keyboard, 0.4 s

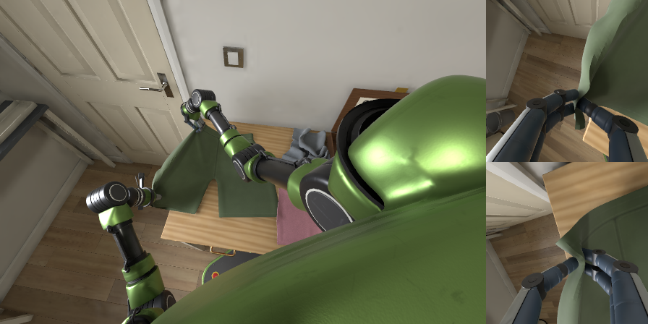R -250 737 626, -12 99 6, 94 13 -31, 0, tips 0 8 140, 12 25 146, -12 25 146. L -390 722 249, -37 88 30, 93 34 14, 0, tips 0 20 143, 12 8 142, -12 8 142. Base. Head -32 60. Camera 1666, 0 87 50, 100 0 0

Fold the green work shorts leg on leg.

R> a5 r2 w1 L> a5 r2 w1 j1
